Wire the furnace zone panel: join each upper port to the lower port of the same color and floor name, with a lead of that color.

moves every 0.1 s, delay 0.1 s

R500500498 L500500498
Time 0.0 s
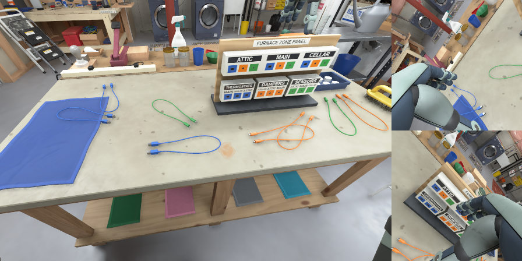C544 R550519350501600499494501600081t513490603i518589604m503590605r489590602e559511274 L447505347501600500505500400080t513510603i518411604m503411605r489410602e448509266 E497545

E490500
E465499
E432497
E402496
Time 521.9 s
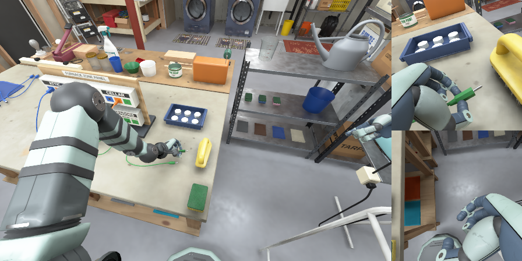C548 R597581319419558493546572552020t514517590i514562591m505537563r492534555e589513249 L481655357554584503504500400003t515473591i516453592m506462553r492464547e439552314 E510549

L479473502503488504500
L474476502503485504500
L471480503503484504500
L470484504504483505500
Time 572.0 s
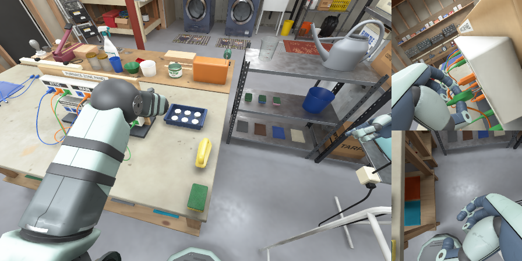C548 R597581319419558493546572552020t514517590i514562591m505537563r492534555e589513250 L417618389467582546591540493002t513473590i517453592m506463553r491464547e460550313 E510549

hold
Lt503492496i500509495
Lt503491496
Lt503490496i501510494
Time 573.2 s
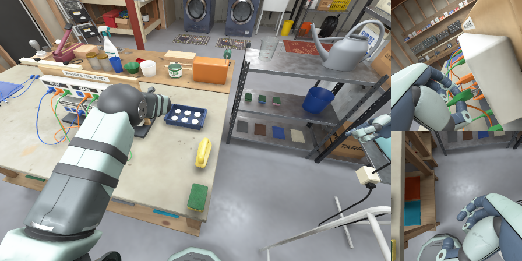C548 R597581320419558493546572552020t514517590i514562591m505537563r492534555e589513250 L417619389465583544592540499002t513473590i515453592m506463552r491464547e461553314 E510549

L502498500
L502500500
hold
L500502501
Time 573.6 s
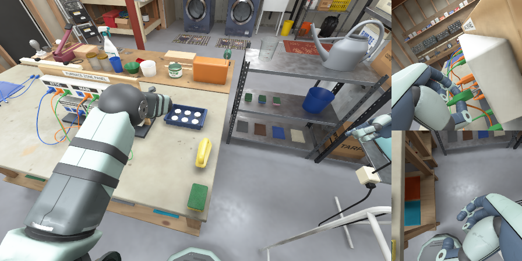C548 R597581320419558493546572552020t514517590i514562591m505537563r492534555e589513250 L418618389464583544592540499002t513473590i515453592m506463552r491464547e462553314 E510549

L499502501
L498501502
L497500502
hold
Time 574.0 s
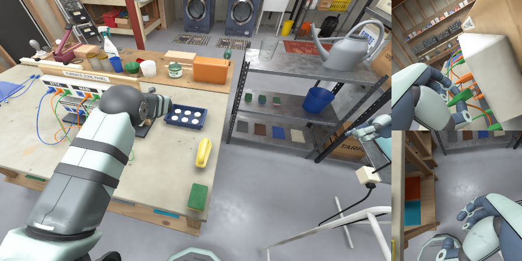C548 R597581320419558493546572552020t514517590i514562591m505537563r492534555e589513250 L417619389464583544592540499002t513473590i515453592m506463552r491464547e462554314 E510549

L500498501
hold
hold
L500499501
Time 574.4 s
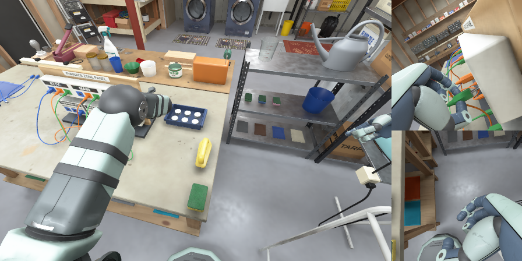C548 R597581320419558493546572552020t514517590i514562591m505537563r492534555e589513250 L417619389464583544592540499002t513473590i515453592m506463552r491464547e462554314 E510549

hold
hold
hold
L500498502501499499500
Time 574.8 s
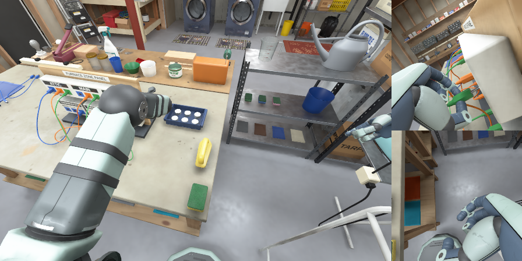C548 R597581320419558493546572552020t514517590i514562591m505537563r492534555e589513250 L417619389464583544592540499002t513473590i515453592m506463552r491464547e462554314 E510549

L500498503
L500499504
L500499505
L500500499
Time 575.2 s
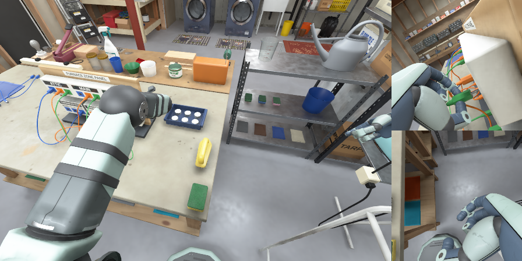C548 R597581320419558493546572552020t514517590i514562591m505537563r492534555e589513250 L417618390465583544592539500002t512472590i515453592m506463552r491464547e462554315 E510549

L500500499
hold
hold
hold
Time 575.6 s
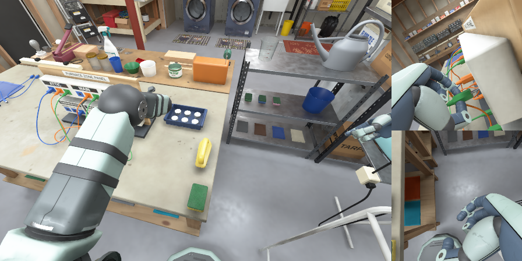C548 R597581320419558493546572552020t514517590i514562591m505537563r492534555e589513250 L417619389465583544592539500002t513473590i515453592m506463552r491464547e462554314 E510549

hold
L499500498498500500500
L498500496497500501500
hold
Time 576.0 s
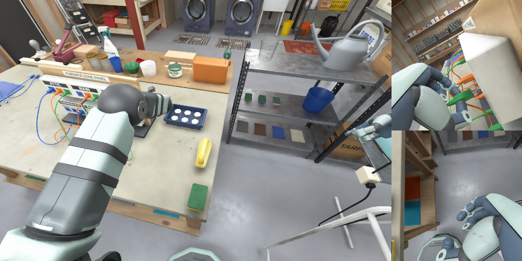C548 R597581320419558493546572552020t514517590i514562591m505537563r492534555e589513250 L417619389465583543592539499002t514473590i515453592m506463552r491464547e462553314 E510549

L498499497499500500500t502492497i501507496
Lt502495498i501505497
hold
Lm500500501r500500501
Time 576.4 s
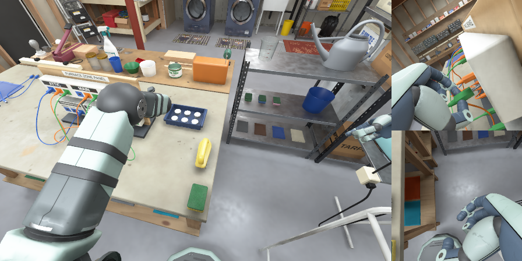C548 R597581319419558493546572552020t514517590i514562591m505537563r492534555e589513249 L417618388464584542592540498003t515473591i515453592m506463552r491464547e461552313 E510549

Lt500495498
hold
hold
L498499498499503500500
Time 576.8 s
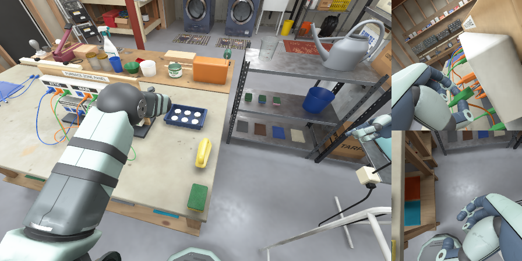C548 R597581319419558493546572552020t514517590i514562591m505537563r492534555e589513249 L417618388464584541592540498003t515473591i515453592m506463553r491464548e461552313 E510549

L498499497496509501500
L498500497495512501500
L498500497496512501500
L498499498497509501500
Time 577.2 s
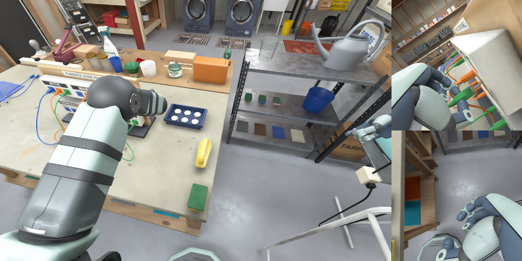C548 R597581319419558493546572552020t514517590i514562591m505537563r492534555e589513249 L417619387469585541590541484003t515473591i515453592m506463553r491464548e459548312 E510549

L499499500
L501499502
L501499502
L499500501
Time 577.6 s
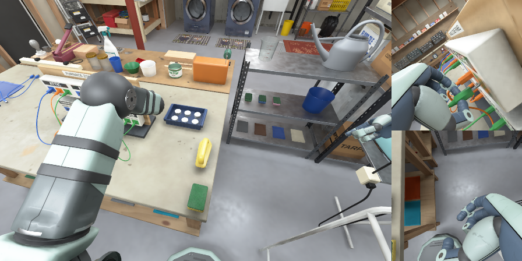C548 R597581319419558493546572552020t514517590i514562591m505537563r492534555e589513249 L417618388470586542589541478003t515473591i515453592m506463553r491464548e458546311 E510549

L498501501
L498500501
L500499502
L501499503t500493498i501507497
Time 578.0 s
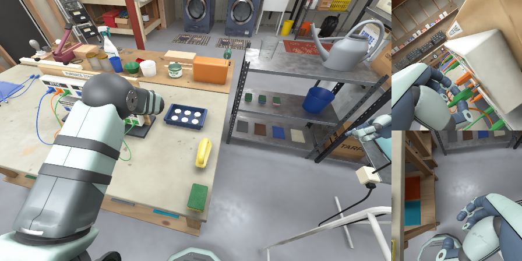C548 R597581319419558493546572552020t514517590i514562591m505537563r492534555e589513250 L417619389470586541589541478003t515473590i515453592m506463553r491464548e458547312 E510549

L499500499t501492497
L499500498i501508496r500500499
Lm500500499
hold
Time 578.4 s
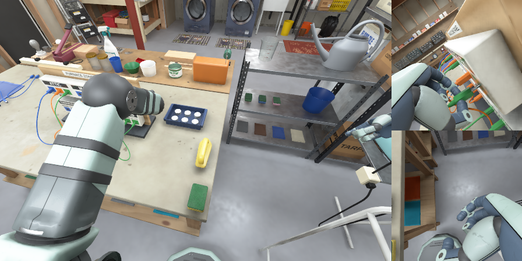C548 R597581319419558493546572552020t514517590i514562591m505537563r492534555e589513250 L417619389470586541589541478003t514473590i515453593m506463553r491464547e458547312 E510549

hold
hold
Lt500494497i501507496
Lt500495498i501506497
